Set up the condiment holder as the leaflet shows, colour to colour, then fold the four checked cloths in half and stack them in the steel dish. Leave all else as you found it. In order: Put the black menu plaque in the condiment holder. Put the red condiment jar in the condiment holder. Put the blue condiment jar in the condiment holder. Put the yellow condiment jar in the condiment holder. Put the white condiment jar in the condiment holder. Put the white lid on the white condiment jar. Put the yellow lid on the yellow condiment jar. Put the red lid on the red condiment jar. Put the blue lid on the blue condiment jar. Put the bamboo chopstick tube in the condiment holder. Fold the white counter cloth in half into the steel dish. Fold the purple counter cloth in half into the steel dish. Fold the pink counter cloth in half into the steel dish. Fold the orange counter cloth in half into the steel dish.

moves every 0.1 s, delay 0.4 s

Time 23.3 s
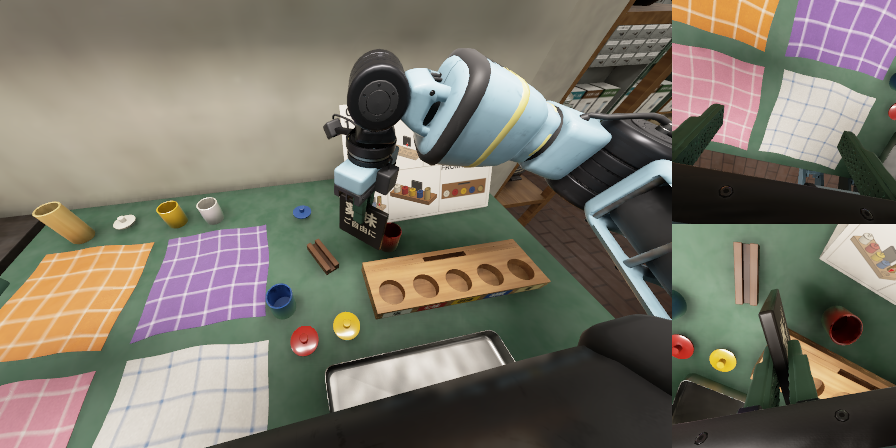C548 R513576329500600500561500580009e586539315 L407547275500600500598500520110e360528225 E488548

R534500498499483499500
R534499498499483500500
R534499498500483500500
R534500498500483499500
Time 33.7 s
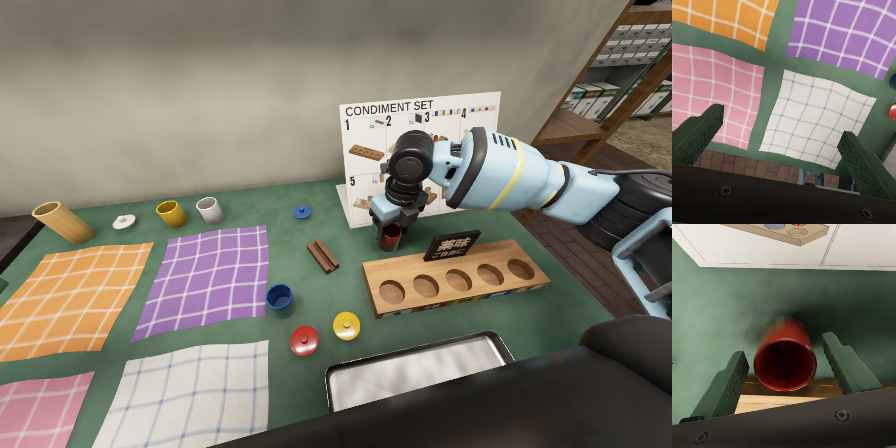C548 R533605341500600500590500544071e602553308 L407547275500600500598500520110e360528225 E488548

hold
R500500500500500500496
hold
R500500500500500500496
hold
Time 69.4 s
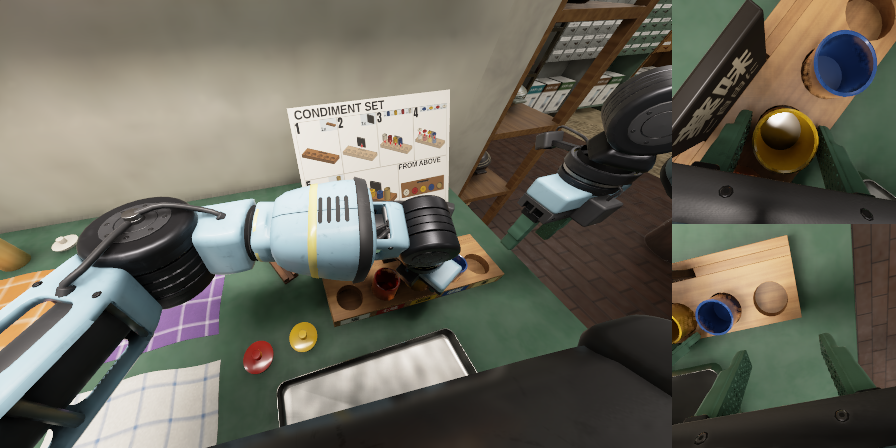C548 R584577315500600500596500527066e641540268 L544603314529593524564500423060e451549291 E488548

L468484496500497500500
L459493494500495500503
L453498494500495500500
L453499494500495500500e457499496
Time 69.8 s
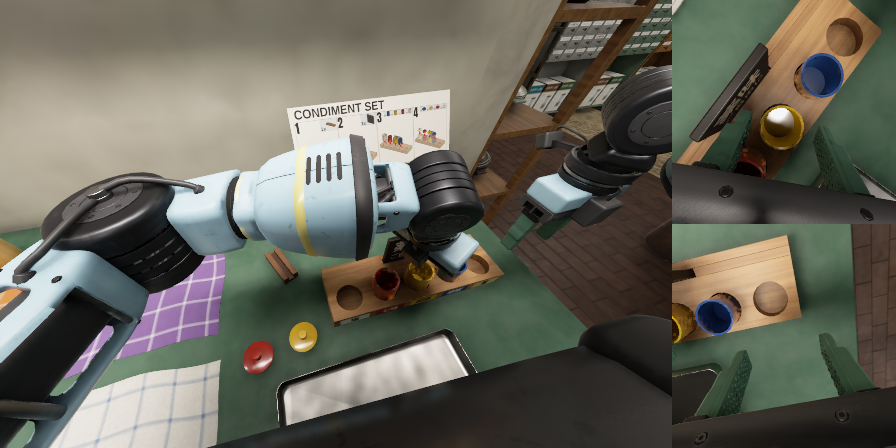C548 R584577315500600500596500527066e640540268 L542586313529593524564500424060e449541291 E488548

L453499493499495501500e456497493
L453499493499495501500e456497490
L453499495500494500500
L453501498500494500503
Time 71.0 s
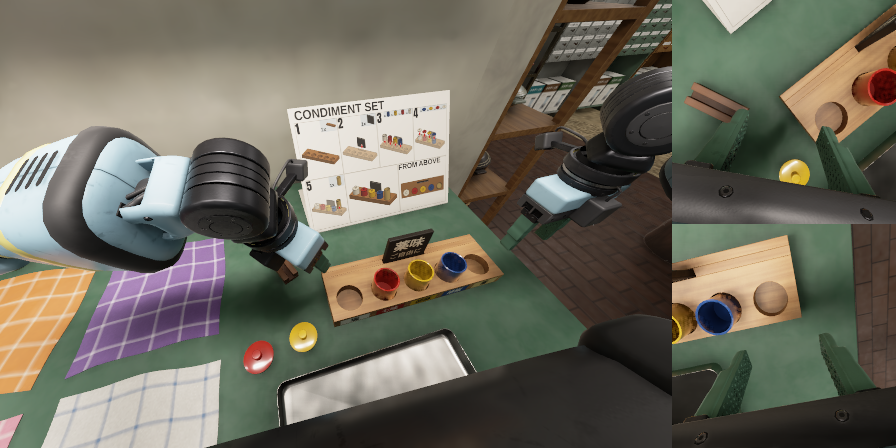C548 R583577316500600500596500527066e641540268 L485582313521593531582500443066e398541280 E488548

L455503518500489500500
L455503518500489500500
L455502518500490500500
L455502517500490500503e484499482
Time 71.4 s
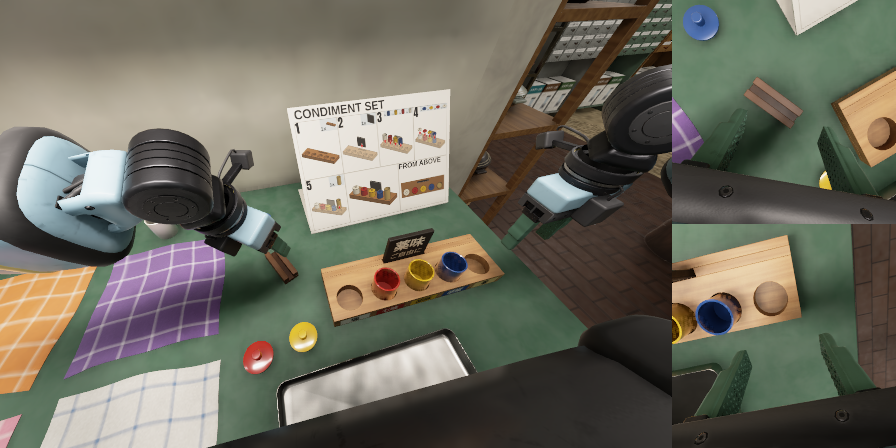C548 R584577315500600500596500527066e641540268 L466583320516593534590500457069e386541272 E488548

L456503517500489500500e488498485
L455502518500489501500
L455502518500489501500
L455504517500489500500
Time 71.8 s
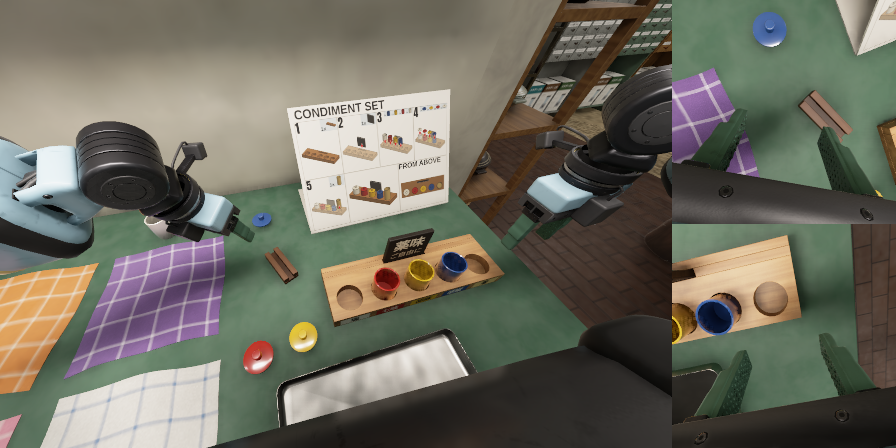C548 R584577315500600500596500527066e641540268 L449584327512593536595500470069e378542263 E488548

L456503517501490500500
L455502517500490501503
L455502517500489501500e497499496
L456503517500489500500e498499497
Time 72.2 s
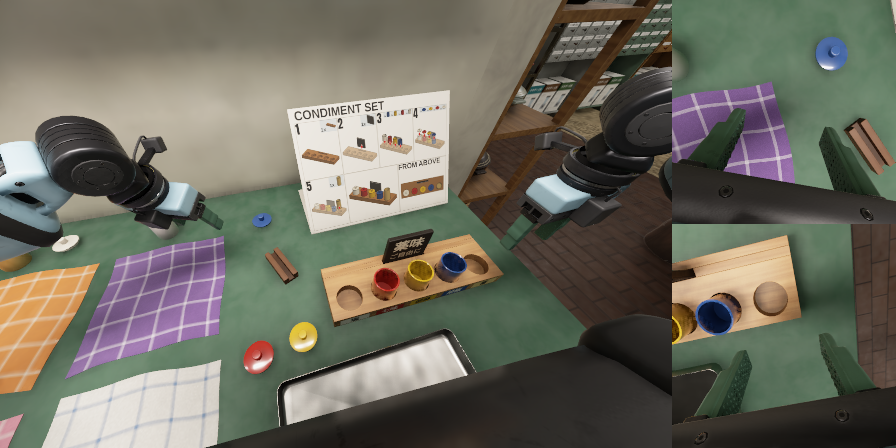C548 R583577316500600500596500527066e641540268 L427586336505593537599500488072e373543258 E488548

L456503517500490500500e500499500
L459505516501490500500e501500502
L470512513501492501500
L481517509500496501500
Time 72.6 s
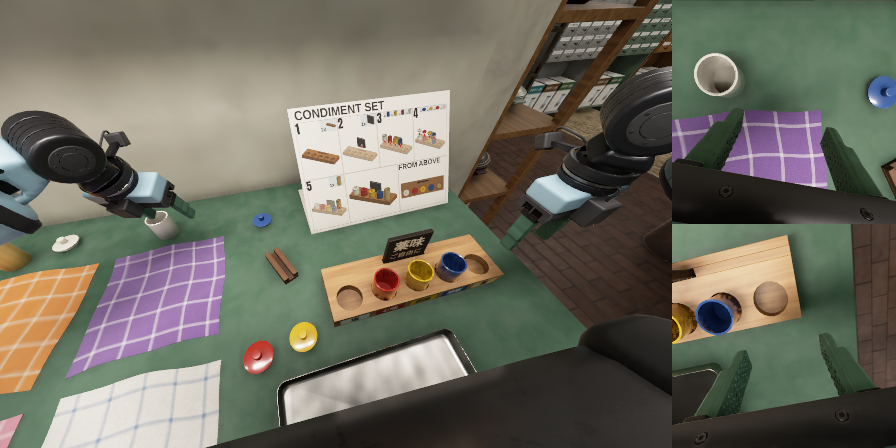C548 R584577315500600500596500527066e641540268 L407586343499593537600500503075e372543255 E488548

L491521507
L496524505500499500500
L499526504
L499525504
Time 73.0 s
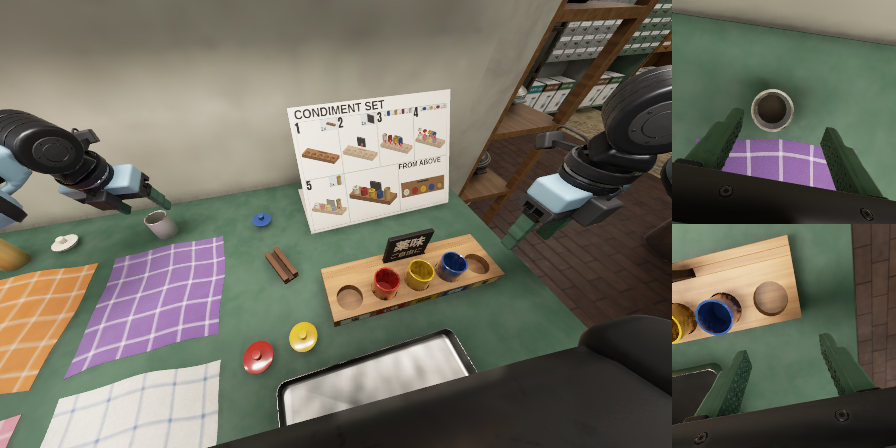C548 R584577315500600500596500527066e641540268 L391589350494593537598500517075e372543255 E488548

L499521503
L500515502
L500507501
hold
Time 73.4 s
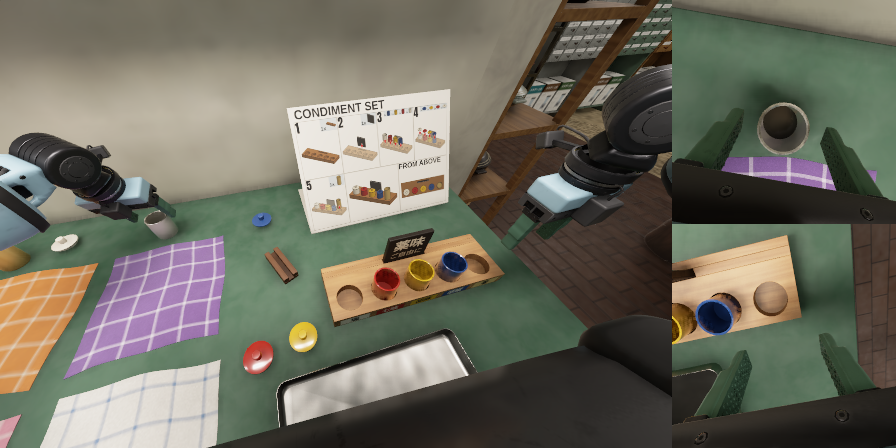C548 R584576315500600500596500527066e641540268 L388599352493593536598500519075e373548257 E488548

hold
L500500500500500500496
hold
L500500500500500500496
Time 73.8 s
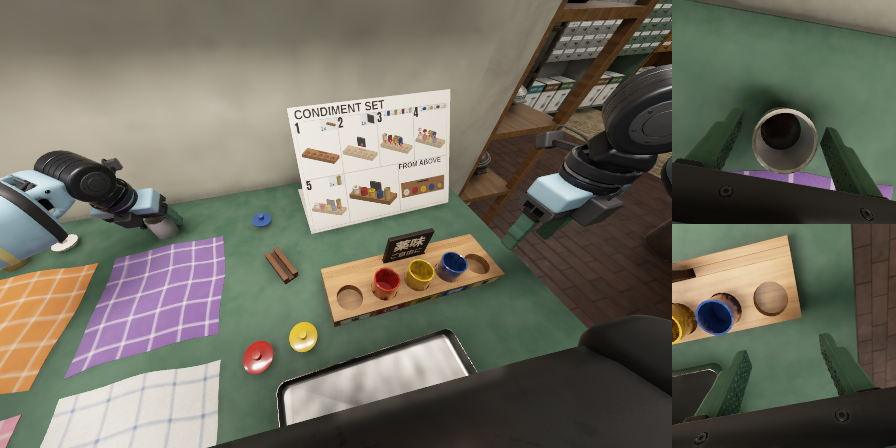C548 R584576315500600500596500527066e641540268 L388606353493593536598500519075e374551258 E488548

hold
L500500500500500500496
hold
L500500500500500500496
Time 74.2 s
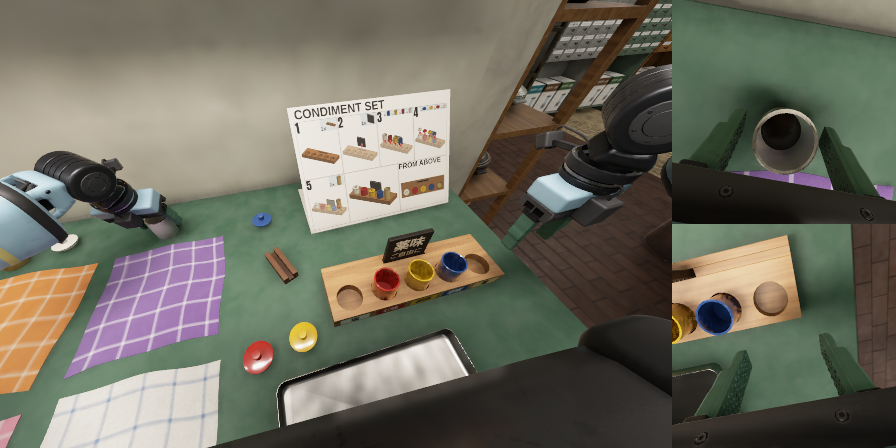C548 R584577315500600500596500527066e641540268 L388606353493593536598500519071e374551258 E488548

hold
L500500500500500500496
hold
L500500500500500500496
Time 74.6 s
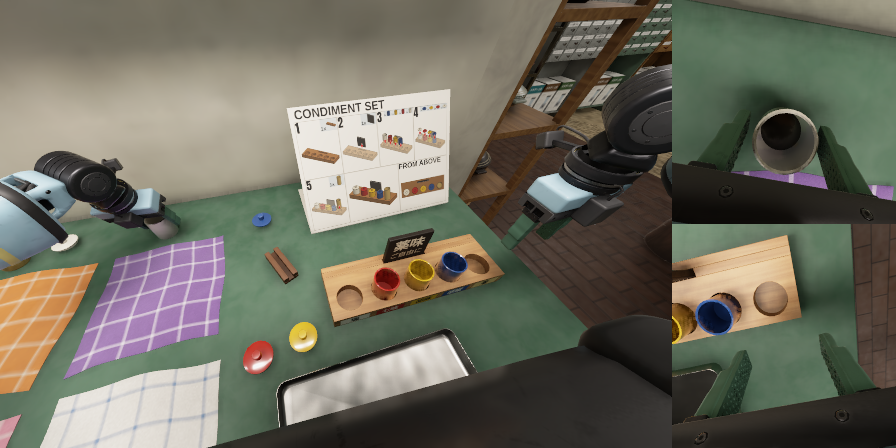C548 R584577315500600500596500527066e641540268 L388606353493593536598500519063e374551258 E488548

hold
L500500500500500500496
hold
hold
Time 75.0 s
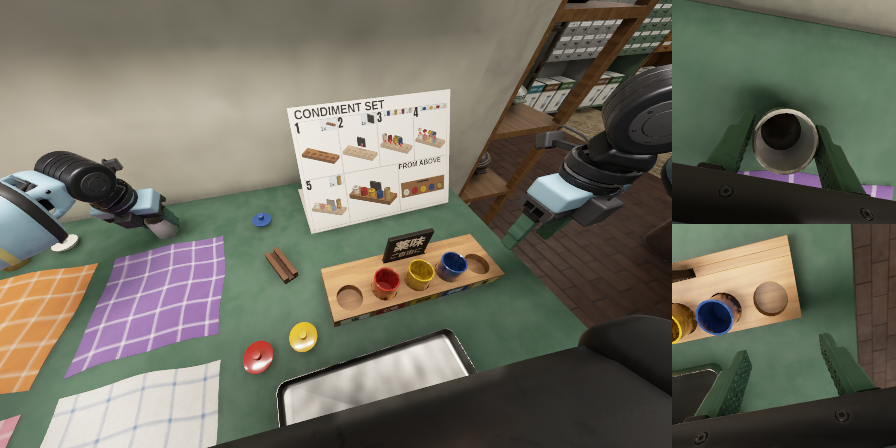C548 R584577315500600500596500527066e641540268 L388606353493593536598500519055e374551258 E488548

hold
L500490500500500500496
L500478499
L501465498e497483498
L504459497500501500500e497480498
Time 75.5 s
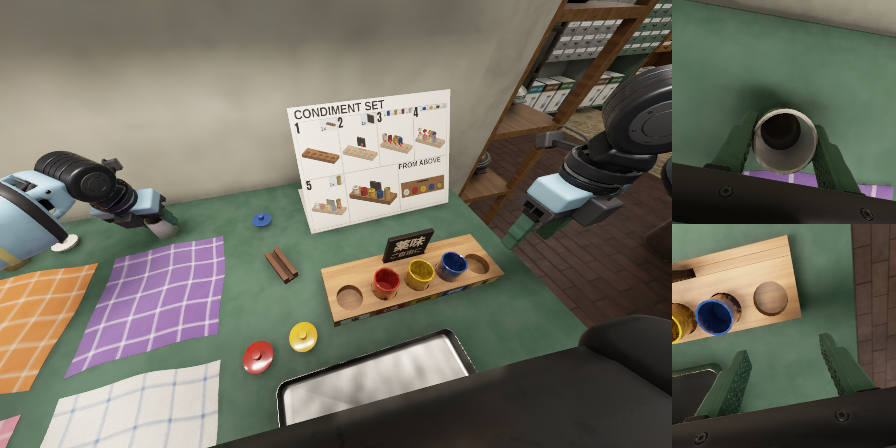C548 R584577315500600500596500527066e641540268 L388606353493593536598500519050e374551258 E488548

L513463493500503500500
L523474490500505500500
L533486486500508500500
L541496483500510500500
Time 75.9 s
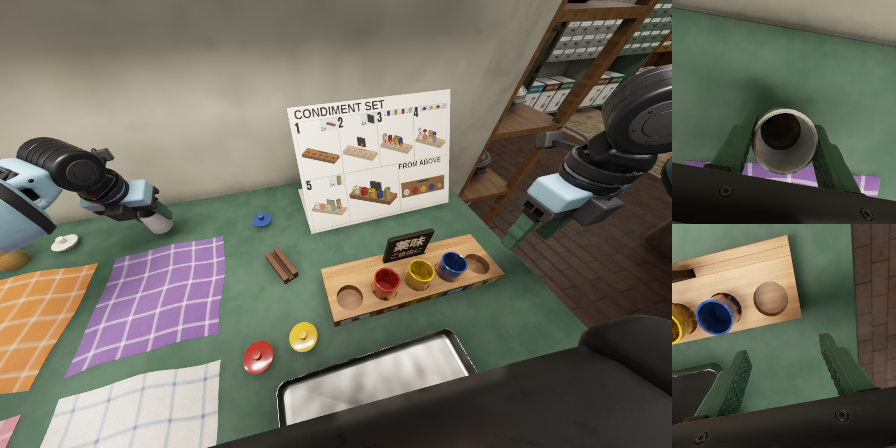C548 R584577315500600500596500527066e641540268 L388600353493593536598500519050e374547257 E488548

L546500482500511500500
L547499482499511499500e502498503
L546499483499511499500e502497503
L546499483500511500500e505498507
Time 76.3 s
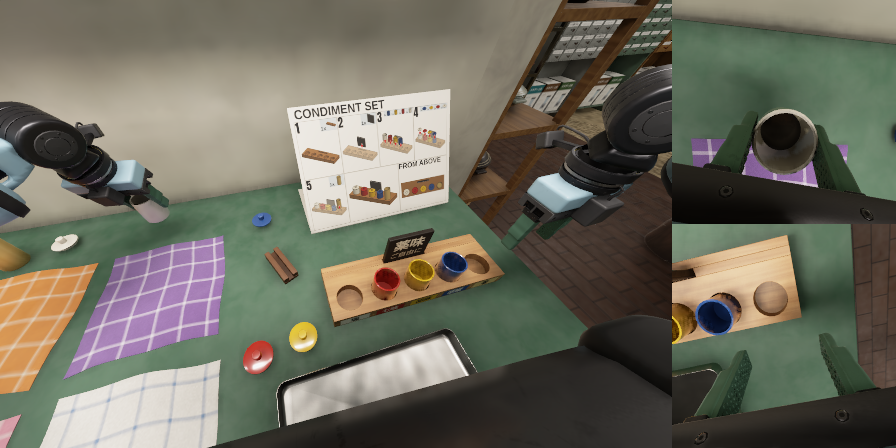C548 R584576315500600500596500527066e641540268 L397586348495593537599500512050e372542256 E488548

L546500482500511500500e506500508
L546499482500511500500e507500509
L546499482500511499500e508500511
L546499482500511499500
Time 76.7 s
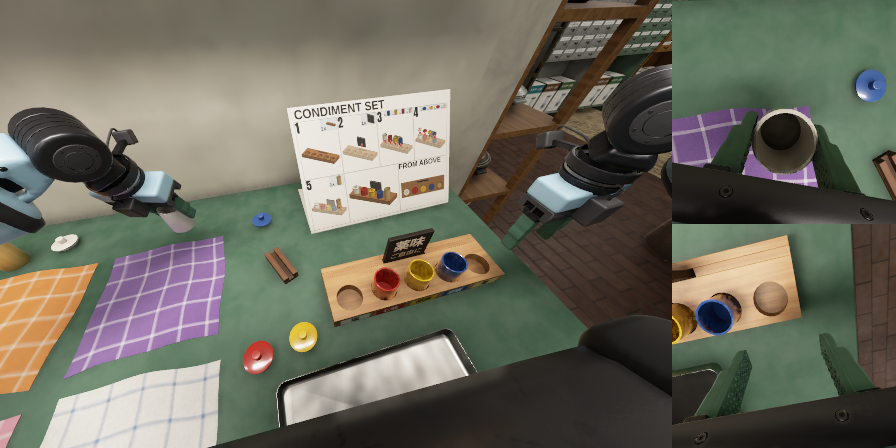C548 R584576315500600500596500527066e641540268 L417585341502593537600500495050e373542256 E488548

L546499481499512500500
L546497482500511500500
L545499482500511500500
L545500482500511500500e519498518
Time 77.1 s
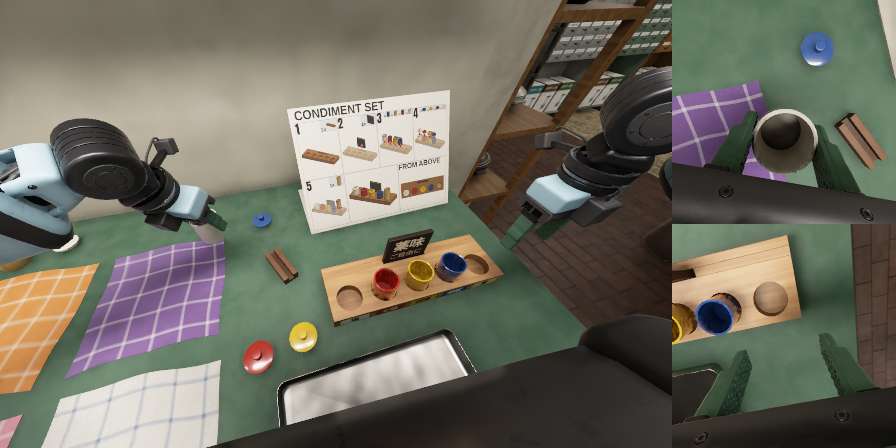C548 R584577316500600500596500527066e641540268 L434586334507593537598500481050e376542261 E488548

L546499482500511500500e521497519
L546499482500511500500e524498520
L545500481499511500500e525499520
L545498482500511499500e527498519
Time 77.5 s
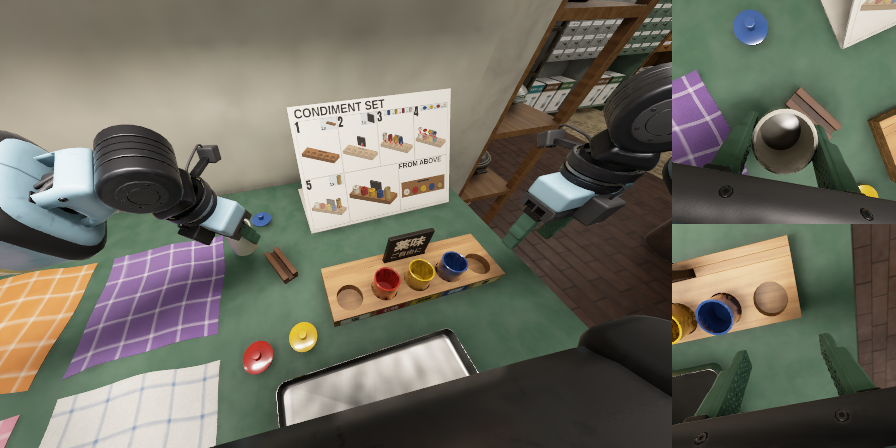C548 R584576315500600500596500527066e641540268 L454584326513593535594500465050e382542268 E488548

L546499481500511499500
L546499481500511500500
L546500481500511500500
L544499483500511499500
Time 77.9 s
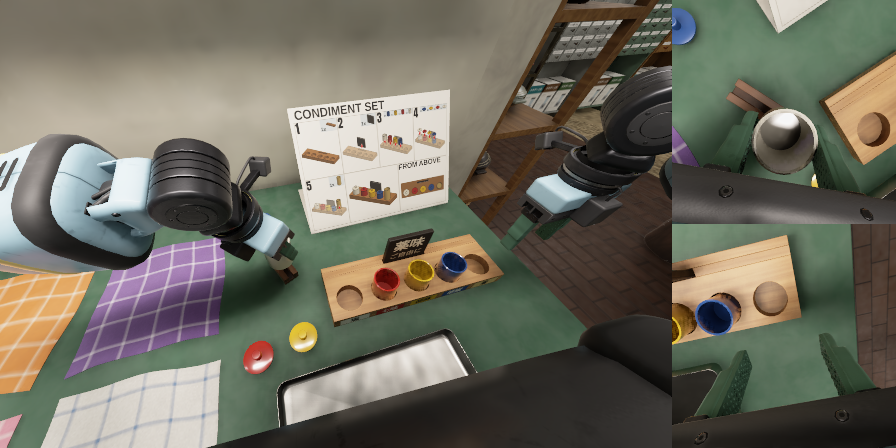C548 R584577315500600500596500527066e641540268 L476585317519593532586500448050e392541276 E488548

L535504486500509499500
L524510490500506500500
L513516494500503500500e512506504
L505519498e503507501
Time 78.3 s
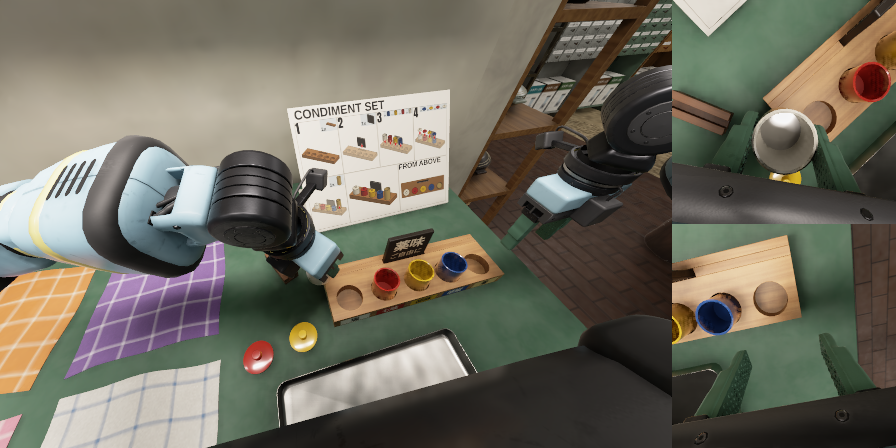C548 R584577315500600500596500527066e641540268 L496585309524593528576500435050e407541284 E488548

L500517500
L499512500
L500507500
L500502500
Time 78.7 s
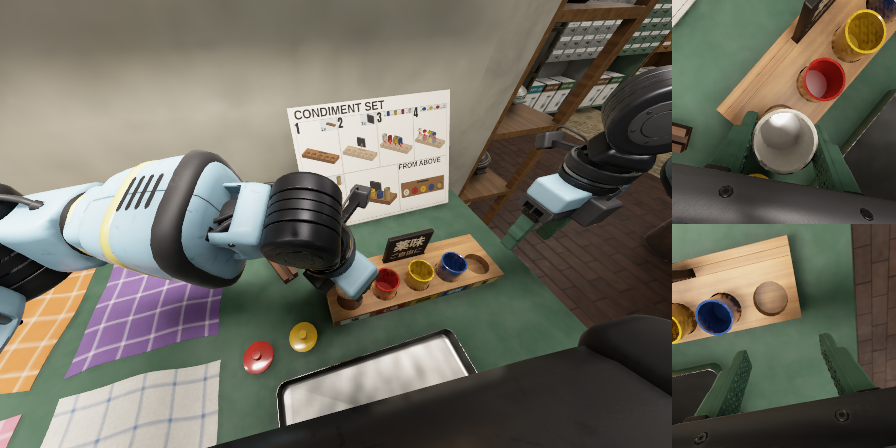C548 R584577315500600500596500527066e641540268 L508588304527593526569500428050e416543288 E488548

hold
hold
L500501500
L500504500
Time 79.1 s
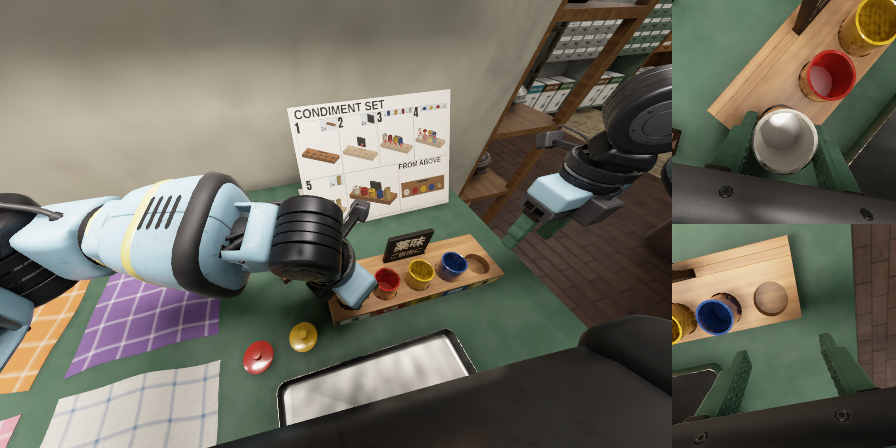C548 R584576315500600500596500527066e641540268 L508594304527593526569500428050e416546288 E488548

L500507500
L500508500
L500508500
L500508500
L500507500
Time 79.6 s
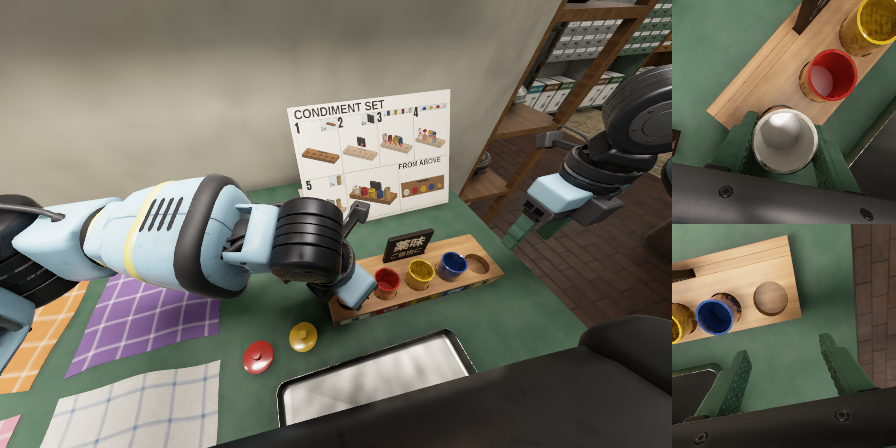C548 R584576315500600500596500527066e641540268 L508595304527593526569500428050e416547288 E488548

L500505500
hold
hold
hold
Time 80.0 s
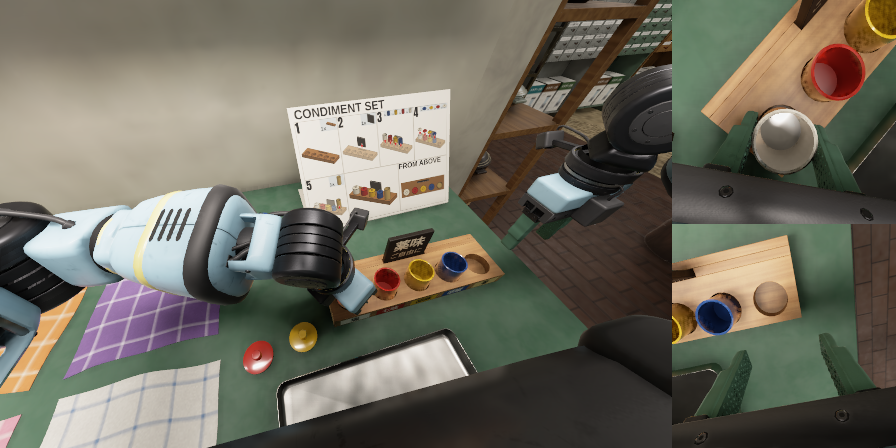C548 R584576315500600500596500527066e641540268 L508598304527593526569500428050e416549287 E488548

L500502500
L500504500
L500506499
L500506499
L500506500
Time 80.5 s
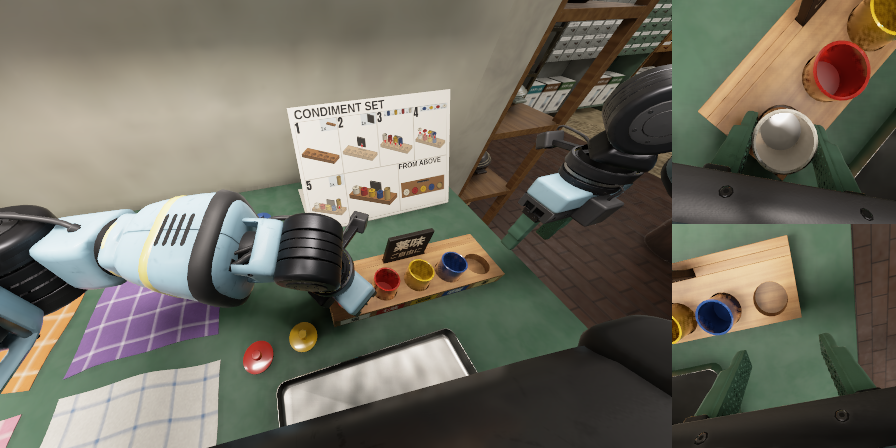C548 R584576315500600500596500527066e641540268 L508600304527593526569500428050e416550287 E488548

L500504501
L500502500
hold
hold
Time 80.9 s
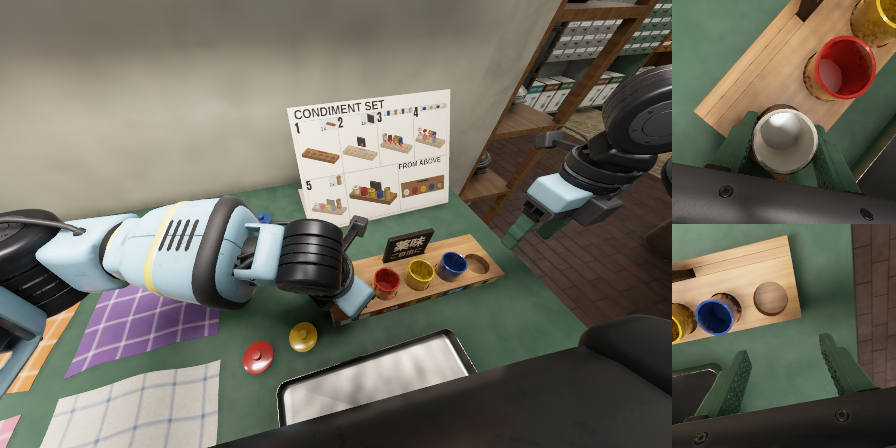C548 R584576315500600500596500527066e641540268 L508602304527593526569500428050e416551287 E488548

L500501500500500500514
hold
hold
hold
hold
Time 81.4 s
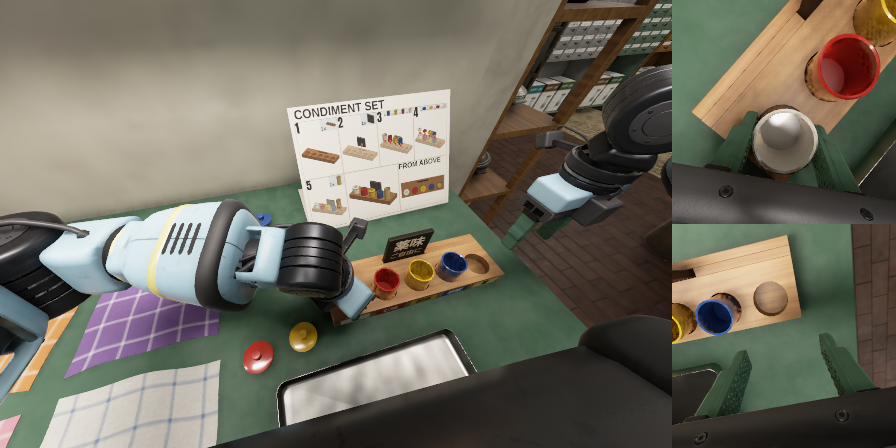C548 R584576315500600500596500527066e641540268 L508603304527593526569500428050e416552287 E488548

hold
L500490500
L500478500
L499467501e499478502
L496461501
L485467504500496500500
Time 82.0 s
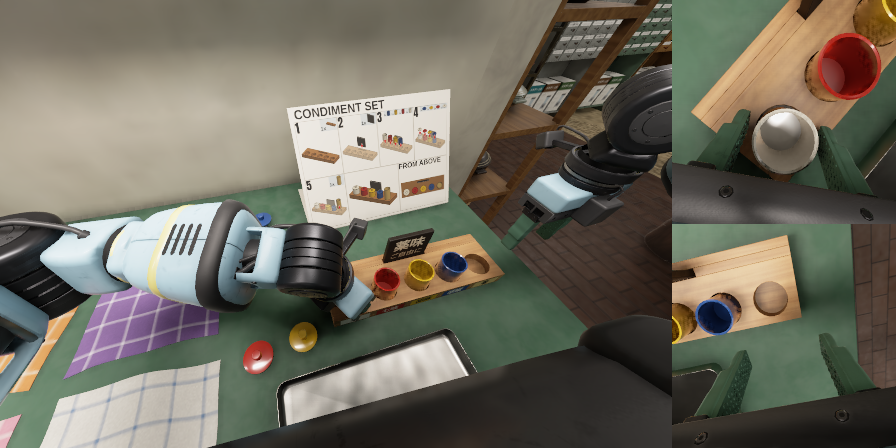C548 R584576315500600500596500527066e641540268 L508603304527593526569500428064e416552287 E488548

L472479506500491500497
L461490509500488500500
L454496510500487500500
L452499510501486500500e462497480
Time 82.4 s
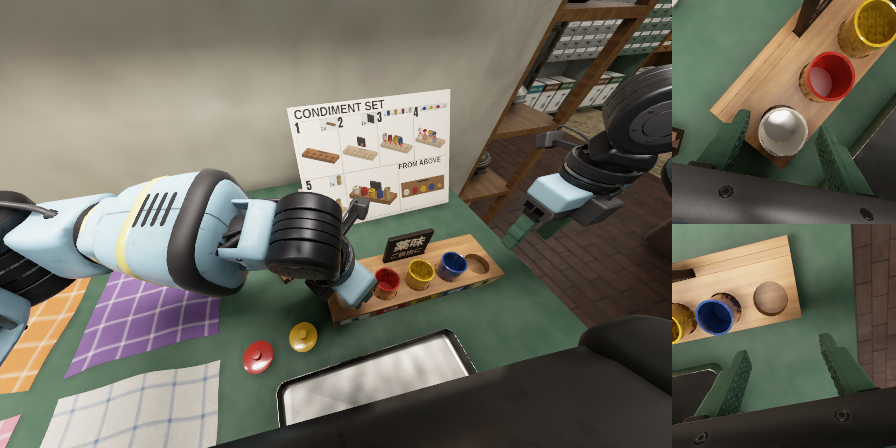C548 R584576315500600500596500527066e641540268 L507590304527593526569500428064e415544288 E488548

L452499510501486501500
L452499510501486501500
L452500510500486500496
L452500510500486500500
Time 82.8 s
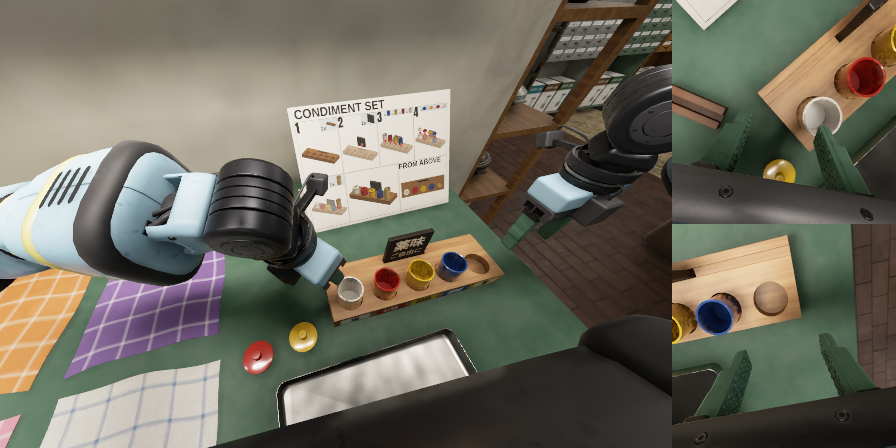C548 R584576315500600500596500527066e641540268 L492584308523593530580500440061e403542283 E488548

L451500511500486500497
L451499511501486501500e473497473
L452499510501486501500e478496475
L452499510501485500500e479497474
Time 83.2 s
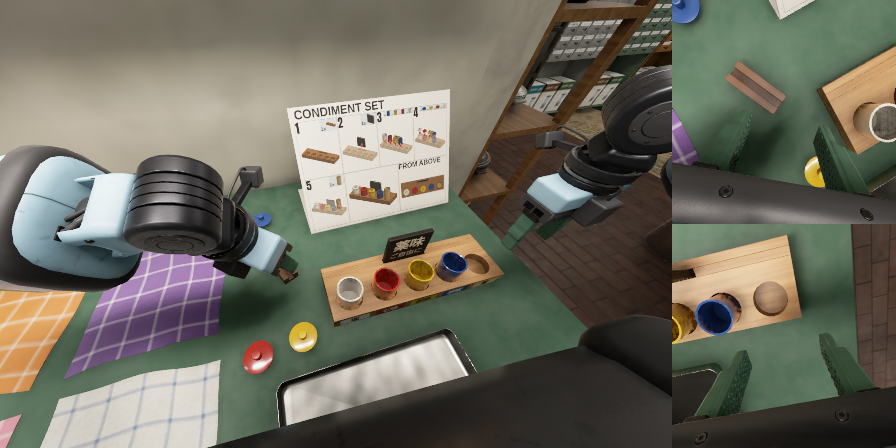C548 R584577315500600500596500527066e641540268 L471584312516592536591501458058e388541273 E488548

L452500510501485500497
L451499510501486501500
L451499510500486501500
L452499510500486500500
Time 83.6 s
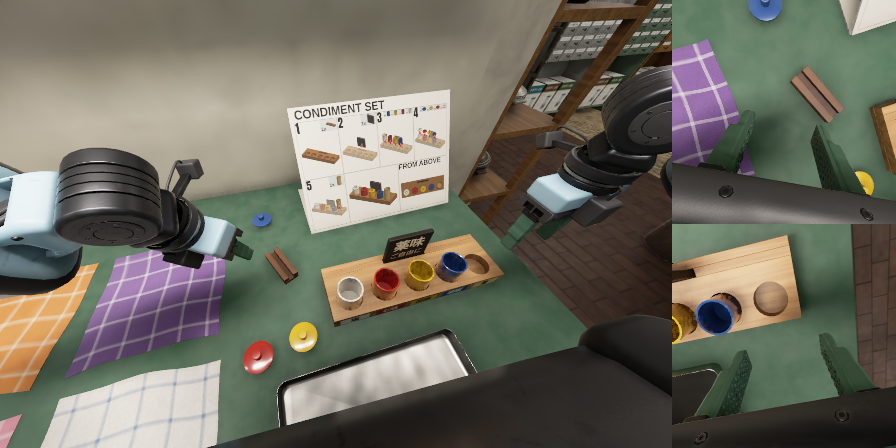C548 R584577315500600500596500527066e641540268 L450584317508592539597501478055e376541261 E488548

L452499509501486500497
L451499509501486501500
L451499510501486501500e493497485
L452500510501486500500
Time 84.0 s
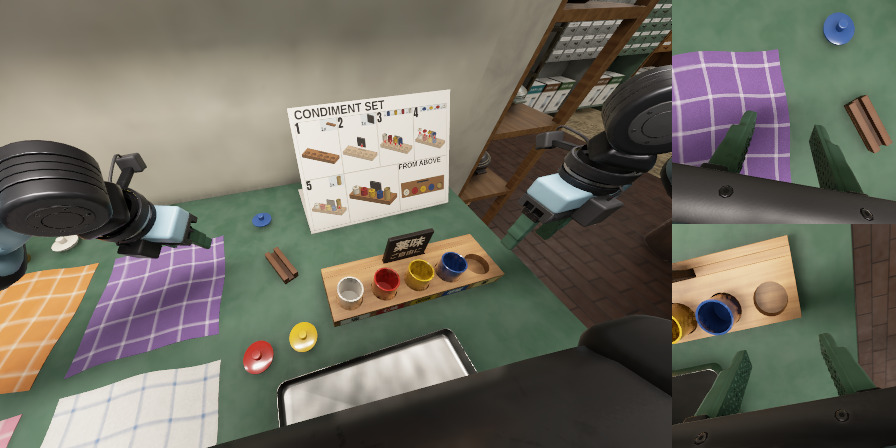C548 R584577315500600500596500527066e641540268 L429583321499591540600502499052e369541251 E488548

L452499510501486500497
L452499509500486500500
L451499509501486501500
L452499509501486501500
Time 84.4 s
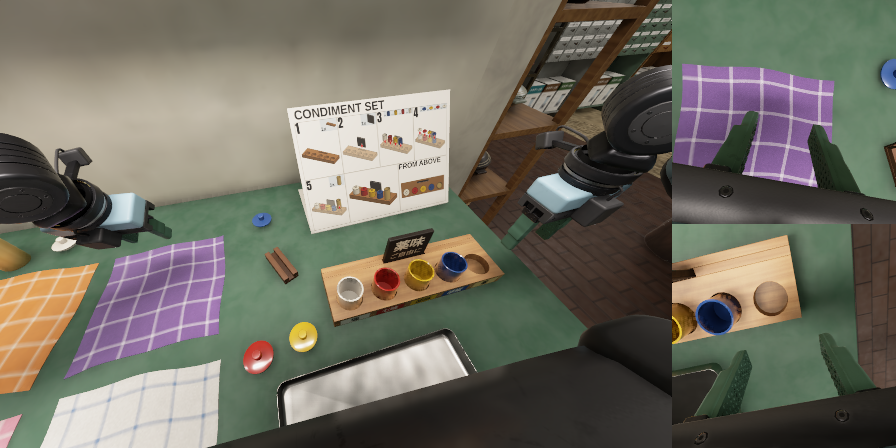C548 R584577315500600500596500527066e641540268 L407583325490591540598502520049e365541243 E488548

L452499509501486500497e499497498
L451499509501486500500
L451499509501486501500
L452499509501486501500
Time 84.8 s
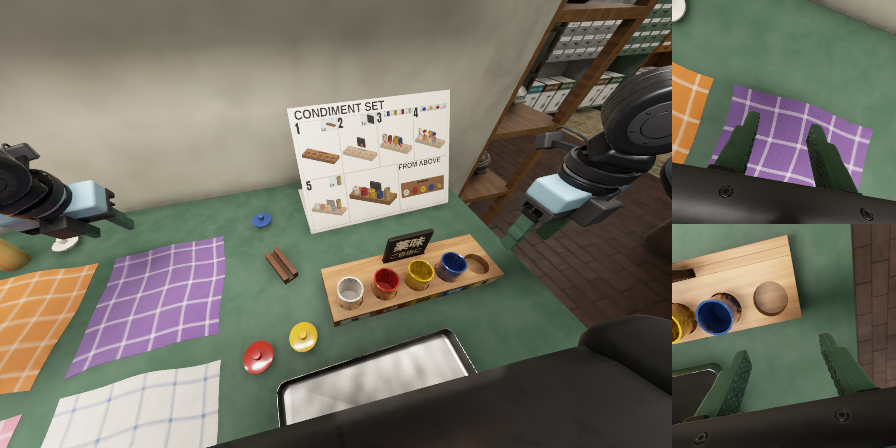C548 R584577315500600500596500527066e641540268 L386583329482591538592501540046e363542239 E488548

L452499509501486501497
L453499509501486500500
L454501509501486500500e507498516
L460507508501488501500e507499516
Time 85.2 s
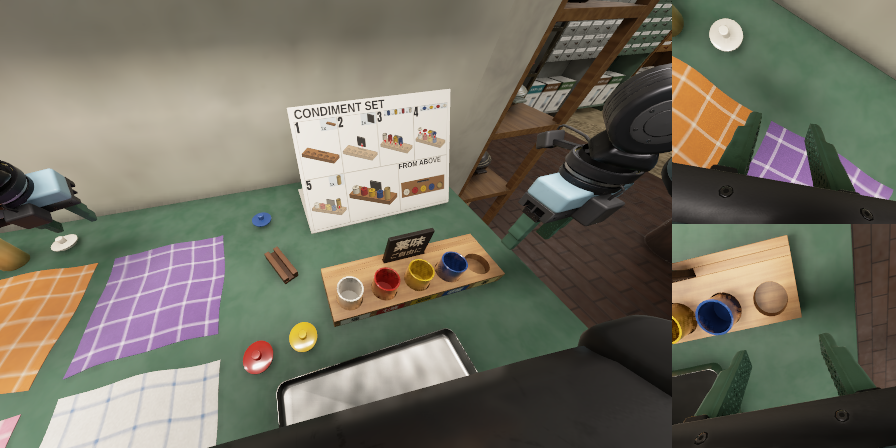C548 R584576315500600500596500527066e641540268 L365582333475590534581501559043e363541239 E488548

L468515508500491501500e508503515
L476523507500495501500e507508514
L482525508501497501496e507510512
L484529507500497500500e509512513
